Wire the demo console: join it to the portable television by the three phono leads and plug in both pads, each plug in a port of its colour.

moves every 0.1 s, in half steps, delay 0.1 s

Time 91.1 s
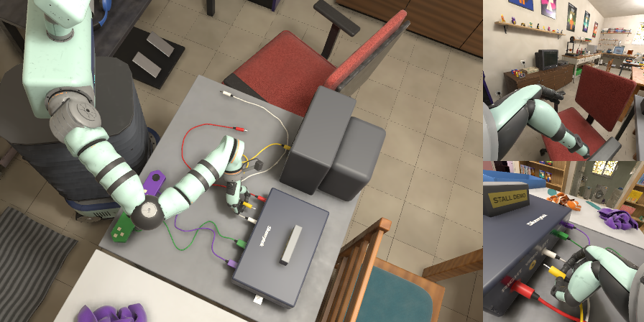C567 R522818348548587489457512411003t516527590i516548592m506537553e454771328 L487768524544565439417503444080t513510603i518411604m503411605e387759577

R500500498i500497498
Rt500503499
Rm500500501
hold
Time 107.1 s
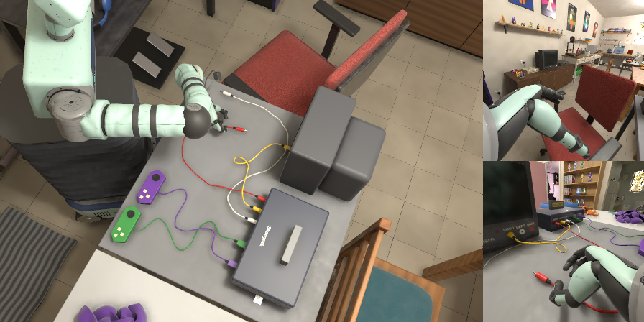C567 R507818419567574497495501400012t514522590i515557591m506537562e483749384 L487768525544565438417503444080t513510603i518411604m503411605e387759577

R525512493502516522500t500503499i500497499m500500498
R529514493503516524500t500500501i499500500m500499500
R527518493502516520500t500501500i500498500m500500499
R521520494504512516500i500499501m500500501
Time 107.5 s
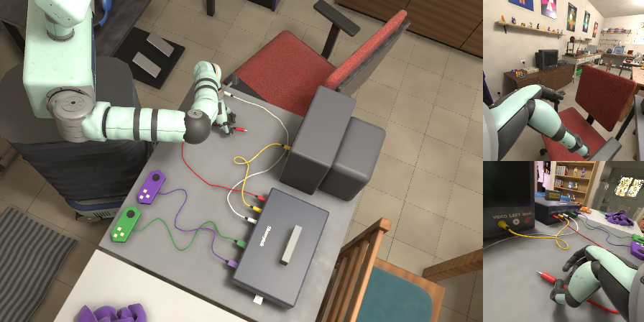C567 R513822418552585491483500402010t514524590i515555591m505536561e483754382 L487768525544565439417503444080t513510603i518411604m503411605e387759577

R512520495503506508500i500499500
R504518496t501503499i501497499m500500498
R500510498t500500501i500499500m500500501
Rt500500501i500500501
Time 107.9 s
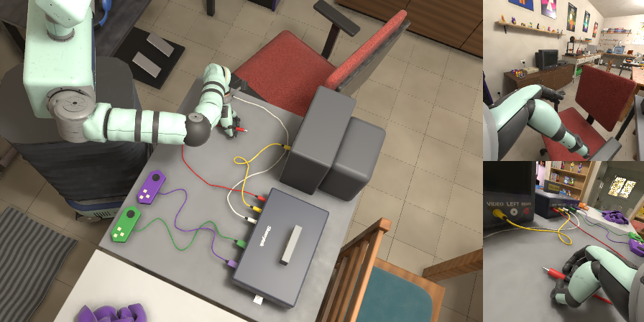C567 R516827417547587489478500402007t515525590i515553591m505537561e483759382 L487768525544565439417503444080t513510603i518411604m503411605e387759577

hold
Rt500501500i500498500
Rt500504500i501495500
hold
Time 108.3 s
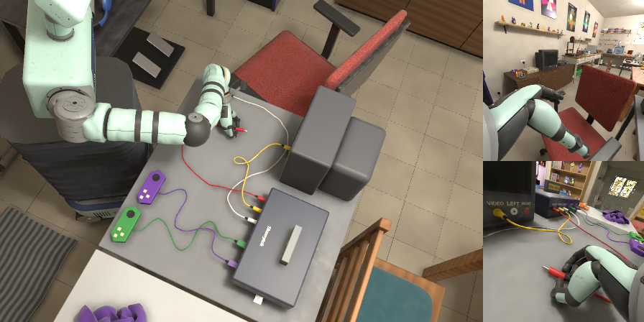C567 R516827417548587490478500402006t515526590i515553592m505537562e483759382 L487768525544565438417503444080t513510603i518411604m503411605e387759577

Ri501495500
Rt500498500i499500500
Rt500500499i500498499m500500499
Rt500502498i500497498m500500497
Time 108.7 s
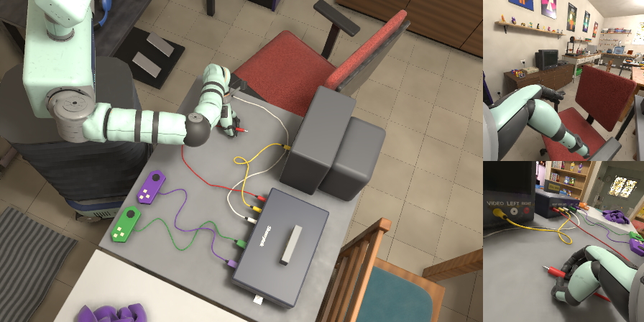C567 R516827417548587490479500402003t515527590i515550592m505537562e483759382 L487768525544565438417503444080t513510603i518411604m503411605e387759577

Rt500504498i501496498
Rm500500497
Rt500503499i500497499m500500497
Rt500501500i500499500
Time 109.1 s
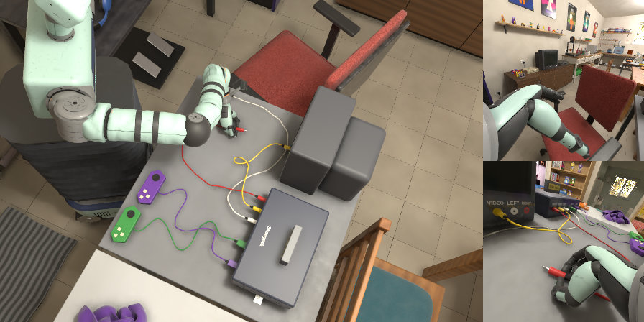C567 R516827417548587490478500402002t515528590i516548591m505537559e483759382 L487768525544565438417503444080t513510603i518411604m503411605e387759577

R500494498m500500498
R500480498t500502500i500498500
R501462494i500497499
R508444481504506500500t500503499
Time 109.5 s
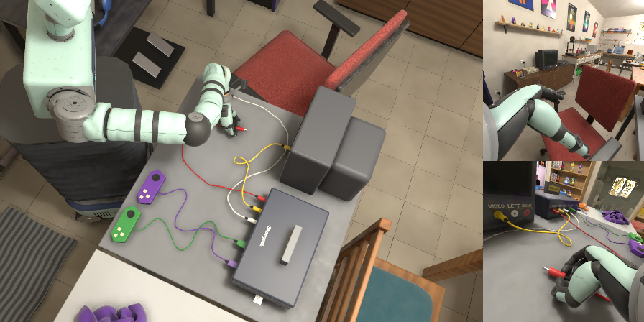C567 R516825417548587490479500402003t515528590i515549592m505537557e483758382 L487768525544565438417503444080t513510603i518411604m503411605e387759577

R521436466510510497500
R535444446514514497500t500504499
R547460429516516496500t500503499
R552478420515516494500
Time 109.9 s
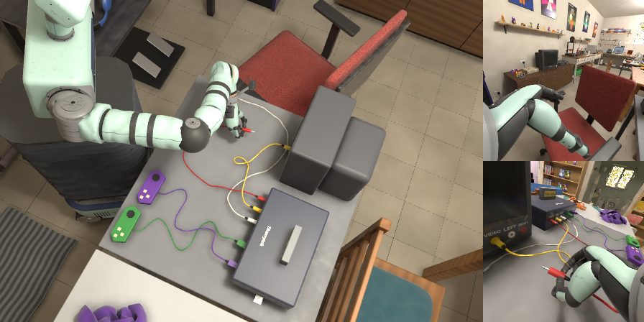C567 R522813409548587493471509405002t515528590i515548592m505537557e482750373 L487768525544565438417503444080t513510603i518411604m503411605e387759577

R554490418514514495500t501504498i501496498m500500499e483526437
R556496418514514495500i501495498m500501498
R552502420514514495500t501505498m500500498
R540518439510510495500t500506498i501494497m500500498
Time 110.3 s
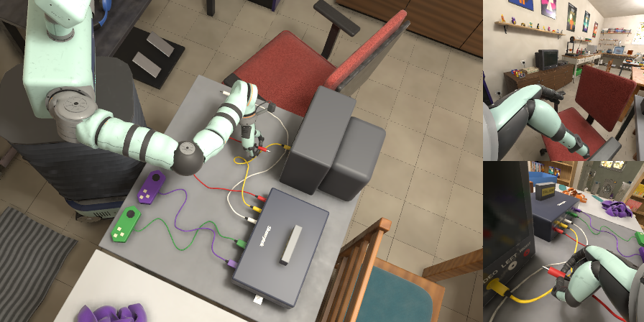C567 R535812391551586497460520410002t515528590i516548592m505537555e479753359 L487768525544565439417503444080t513510603i518411604m503411605e387759577

R530534461506504495500m500501498
R520532480502502498500
R513522491
R506508495t501505498
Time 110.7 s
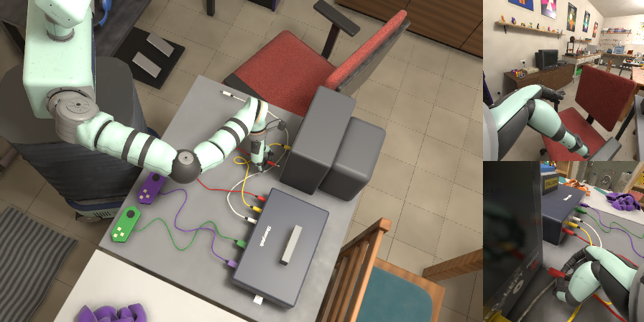C567 R541818383552585498457524413002t514529590i515548592m505538553e477759356 L487768524544565439417503444080t513510603i518411604m503411605e387759577

R500500498t501503499i501497499
Rt501502499m500499501
Rm500499502
Ri500497498
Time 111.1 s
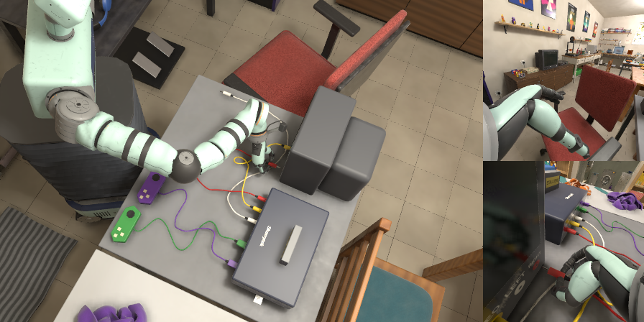C567 R542819383552585498457524413002t515528590i516548592m505538554e477760356 L487768524544565439417503444080t513510603i518411604m503411605e387759577

Rm500500502
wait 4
R498496500
hold
R498496500
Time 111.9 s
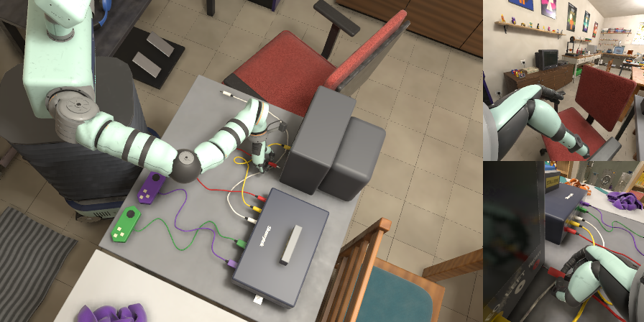C567 R542819383552585498457524413002t515528590i515548592m505537556e477760356 L487768524544565439417503444080t513510603i518411604m503411605e387759577

hold
hold
R504498498
R510498495
R508498495
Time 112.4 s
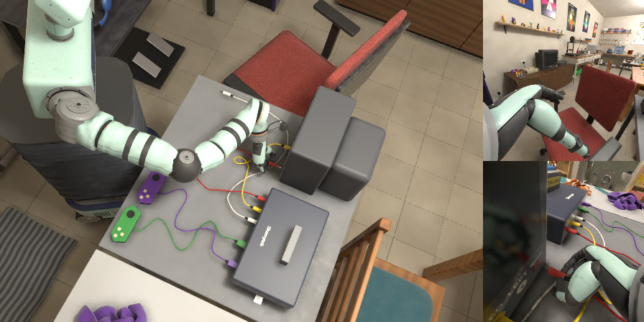C567 R543819383552585498457524413002t515528590i515548592m505537556e477760357 L487768524544565439417503444080t513510603i518411604m503411605e387759577

R504498496
R504496496
R504496496
hold
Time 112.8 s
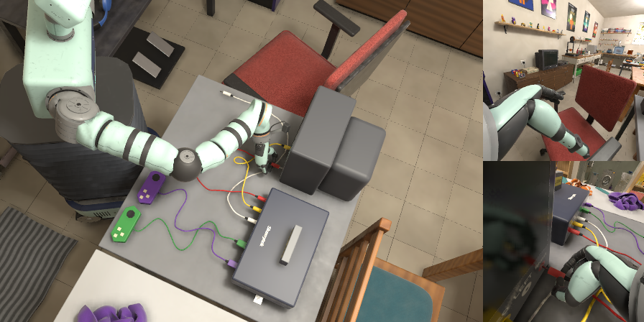C567 R544819382552585498457524413002t515528590i515548592m505537556e477760358 L487768524544565439417503444080t513510603i518411604m503411605e387759577

R502498498
hold
R498496498
hold
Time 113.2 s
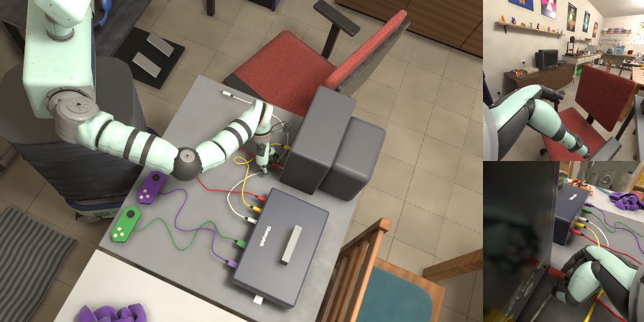C567 R545819382552585498457524413002t515528590i515548592m505537556e478761358 L487768525544565439417503444080t513510603i518411604m503411605e387759577

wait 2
Rt500505498i501495498
R500496498t501508496i502492496m500500499
R502496498t501509496m500500498
R504496498
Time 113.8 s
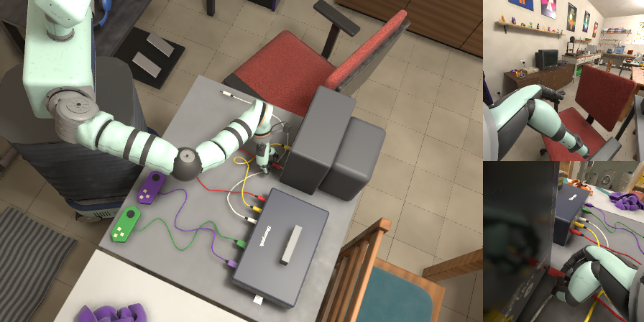C567 R545819382552585498457524413002t515528590i516548592m505537555e478761358 L487768524544565439417503444080t513510603i518411604m503411605e387759577

R504496496t501509496i501491495m500500498
R506496495t501511495i501489494
R508498495t502513494i501487492
R508498495t503514493i502486491
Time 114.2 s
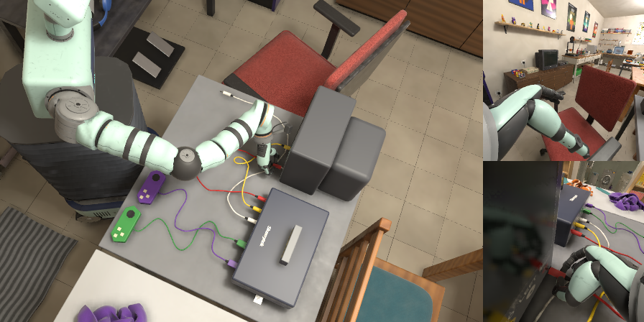C567 R546819381552585498457524413001t514529590i516548592m505537553e478761358 L487768525544565438417503444080t513510603i518411604m503411605e387759577

R506498495t503516491i503485490
R508496495t504518490i504483489
R508498495
R509498493i504483488
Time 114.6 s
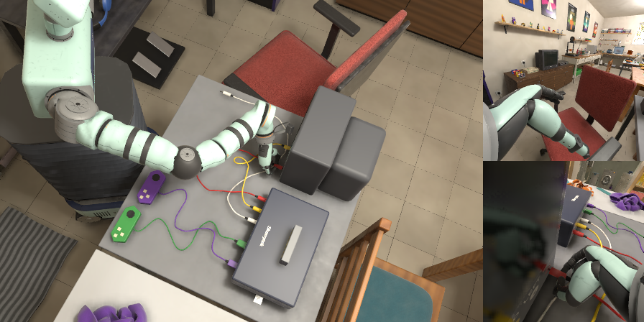C567 R547819381552585498457524413000t514530590i515548592m505537553e478761359 L487768525544565438417503444080t513510603i518411604m503411605e387759577

R511498493t504517490
R511498493
R509498493
hold
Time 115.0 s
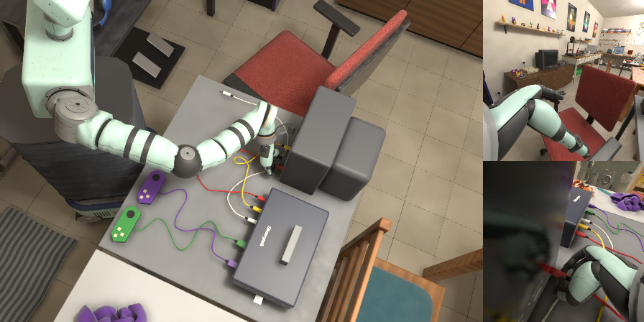C567 R548819381552585498457524413000t514530590i515548592m505537553e478761360 L487768525544565438417503444080t513510603i518411604m503411605e387758577

hold
hold
R502498496t502509496i502490495
R498498498t501500500i500499500
Rt500499500i500501500
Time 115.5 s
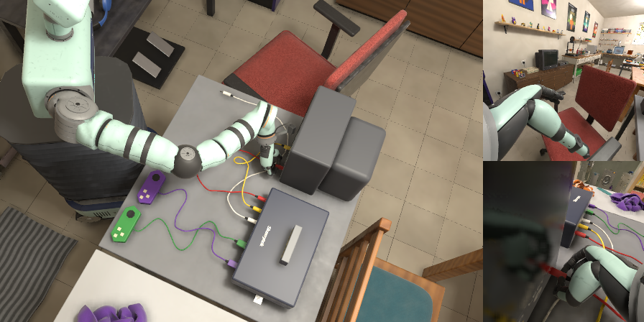C567 R548819381552585498457524413000t514530590i515548592m505537553e478761360 L487768525544565438417503444080t513510603i518411604m503411605e387758577

R498498498t500498500i500502500
Rt500498500i500502500
Rt500498500i500502500
hold
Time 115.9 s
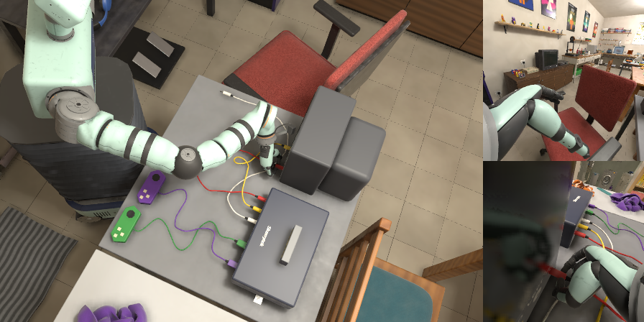C567 R548819381552585498457524413005t513527590i515550592m505537553e478761359 L487768525544565439417503444080t513510603i518411604m503411605e387759577

hold
R492478499i499502500m500499503
R482462502502500498500t501501500m500500505
R467468514505508493500m500500505
R461482526509518487500t501498500i500502499m500500505
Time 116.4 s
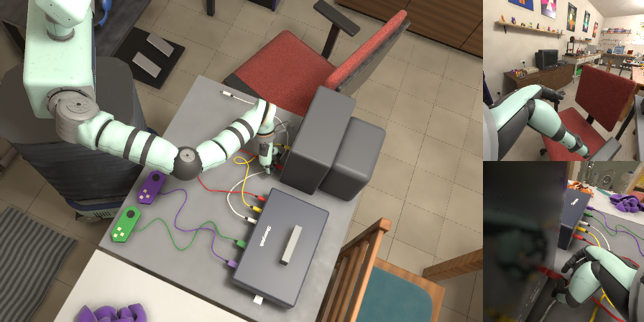C567 R546815381553585498458525413006t514526590i515553592m505537555e478759357 L487768524544565438417503444080t513510603i518411604m503411605e387759577

R476496537514530480500t500494501i499505499m500500505
R497506545520538476500
R507508550525544471500m500500502
R509506551529550471500t500499500i500501500
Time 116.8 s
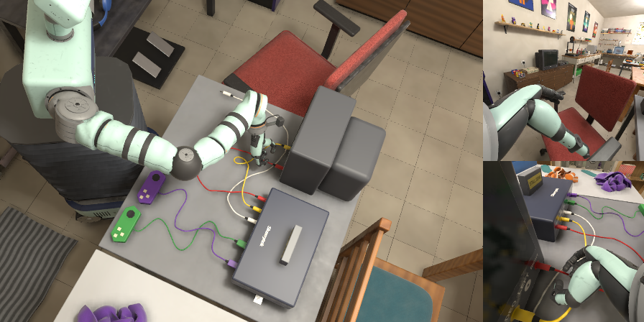C567 R542813389564577494445540426012t514522591i514557591m505537562e478758358 L487768524544565439417503444080t513510603i518411604m503411605e387759577

R507502552529552473500
R505496550530552477500
R503494548532554481500
R499492548533554484500
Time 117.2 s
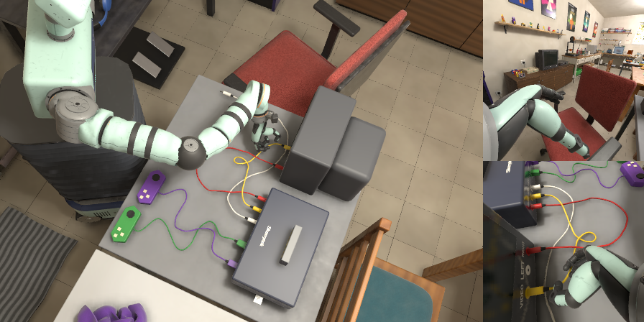C567 R545814400574565482434565462014t514521591i514558591m505537562e480759366 L487768525544565439417503444080t513510603i518411604m503411605e387759577

R497492549531554489500
R493494547533556492500
R489494545534556496500
R487494544532554501500
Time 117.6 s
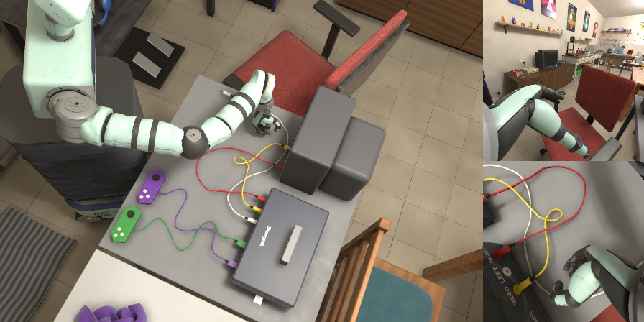C567 R545813411569564466434575509014t514521591i514558591m505537562e482759374 L487768525544565439417503444080t513510603i518411604m503411605e387759577

R483496544533554507500
R480498542533556511500
R476500541534556515500
R474502537532554517500
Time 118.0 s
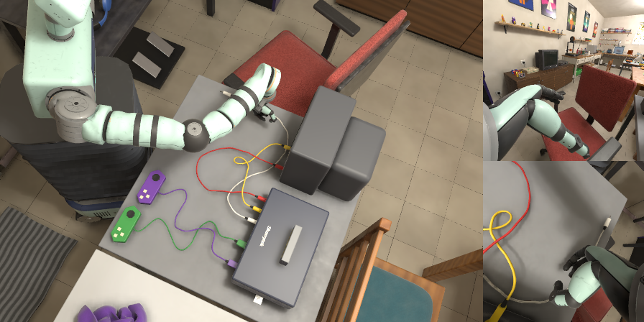C567 R541814421549576457445565553014t514521591i514558591m505537562e482759379 L487768525544565439417503444080t513510603i518411604m503411605e387759577

R474504535530552521500
R471504533531550525500e498508502
R471504529529550527500
R471506527527550531500
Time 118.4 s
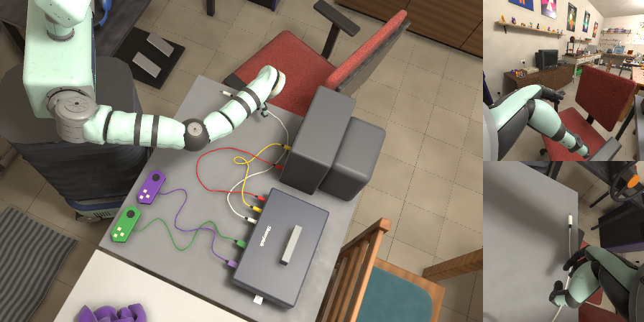C567 R534815429519591463465541584014t514521591i514558591m505537562e482761379 L487768525544565438417503444080t513510603i518411604m503411605e387759577

R471506527528548535500
R470506525526548537500
R472506525524546540500
R474504525524544540500
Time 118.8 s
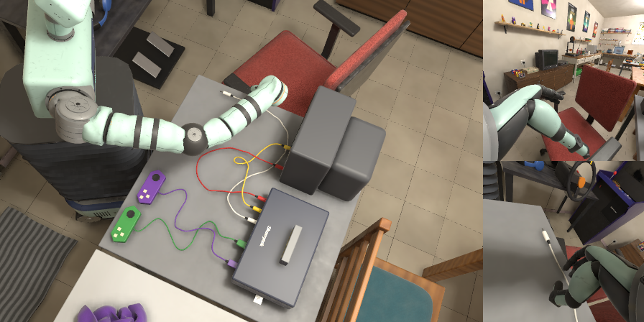C567 R527817437483597482493517598014t514521591i514558591m505537562e481765378 L487768525544565438417503444080t513510603i518411604m503411605e387759577

R474502523525544542500
R476500523523542544500
R478498522521536542500
R482496518518528536500
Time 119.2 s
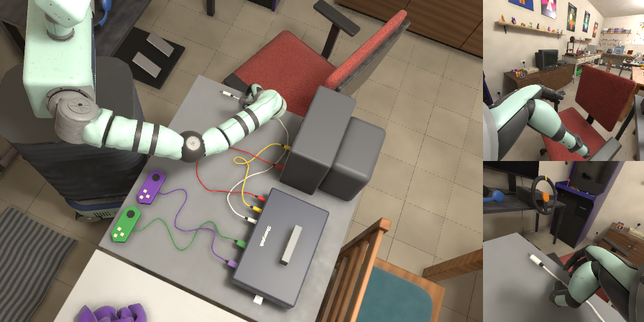C567 R521818444451587510524503597014t514521591i514558591m505537562e479772375 L487768525544565438417503444080t513510603i518411604m503411605e387759577

R487496513513522529500e488534503
R491496511510516521500e489534507
R492496505505508512500e493520507
Re496506504
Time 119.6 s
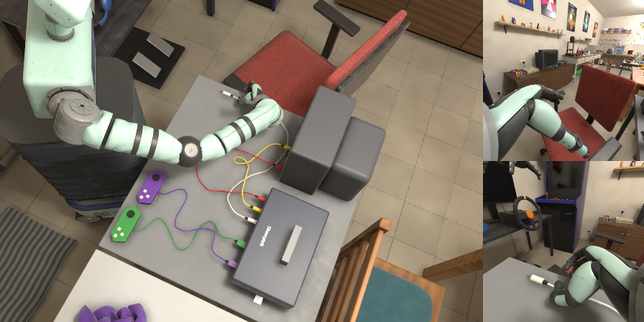C567 R518817448436572528540500591014t514521591i514558591m505537562e477779375 L487768525544565438417503444080t513510603i518411604m503411605e387759577

hold
R498498498
hold
hold
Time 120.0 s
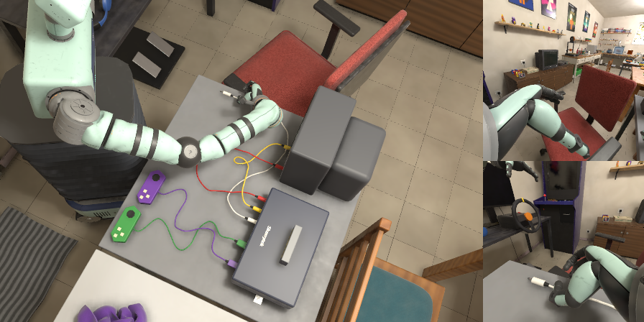C567 R518817448435570529541500591014t514521591i514558591m505537562e477780375 L487768525544565438417503444080t513510603i518411604m503411605e387759577

hold
R490500501497500492500t500501500
R481506506495500486500t500503499i500497499m500500499
R471510509492498479500t500502500i500498500m500500501
R463516512489496475500i500499500m500500501
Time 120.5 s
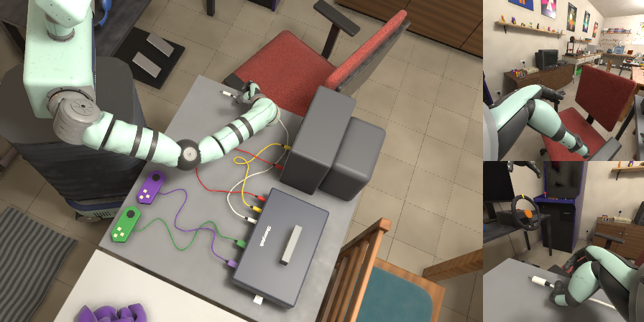C567 R516818449439574528541500591013t514522591i514557591m505537562e476780372 L487768525544565438417503444080t513510603i518411604m503411605e387759577

R463520512489498475500t500503499i500498499m500500499
R467524512492498477500t500499500i500500501m499500500
R477524508496498484500t500501499i500498499m500500499
R488522503t500500501i500499501m500500501
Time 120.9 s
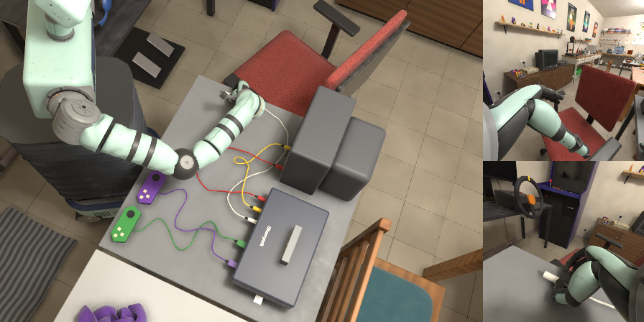C567 R509824452454586520539500592009t514524590i515555591m505537562e474782366 L487768525544565438417503444080t513510603i518411604m503411605e387759577

R496512498t500501500i500498500
R498502498i500499501
Rt500502499i500498499m500500499
Rt500502500i500498500m500501500
